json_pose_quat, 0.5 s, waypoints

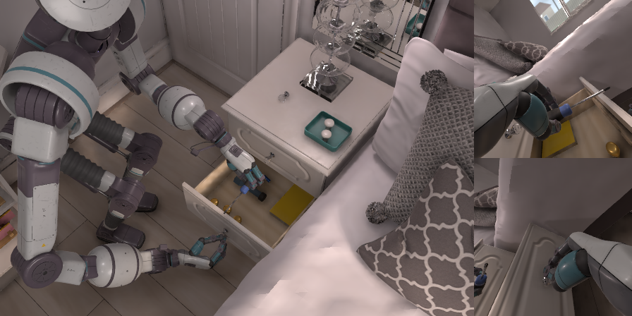R 508 -158 359, 47 88 0, 85 -46 -26, 0, tips 39 56 145, 33 67 154, 7 65 152. L 584 6 530, 34 -9 -94, -84 42 -34, 25, tips 22 -33 153, 33 -77 154, 9 -80 154. Base. Camera 793 -895 2018, -15 55 -82, 97 23 -3
{"right": {"position": [0.508, -0.158, 0.359], "rotation": [0.440, -0.650, -0.280, -0.552], "gripper": 0.000, "thumb": [0.039, 0.056, 0.145], "index": [0.033, 0.067, 0.154], "middle": [0.007, 0.065, 0.152]}, "left": {"position": [0.584, 0.006, 0.530], "rotation": [0.123, -0.524, 0.833, -0.128], "gripper": 0.025, "thumb": [0.022, -0.033, 0.153], "index": [0.033, -0.077, 0.154], "middle": [0.009, -0.080, 0.154]}, "base": [0.000, 0.000, 0.000]}

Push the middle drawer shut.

{"right": {"position": [0.531, -0.098, 0.361], "rotation": [0.442, -0.648, -0.282, -0.552], "thumb": [0.027, 0.073, 0.139], "index": [0.028, 0.045, 0.147], "middle": [0.006, 0.045, 0.144]}, "left": {"rotation": [0.122, -0.524, 0.833, -0.130], "gripper": 0.010, "thumb": [0.026, -0.072, 0.138], "index": [0.031, -0.060, 0.148], "middle": [0.008, -0.062, 0.146]}}
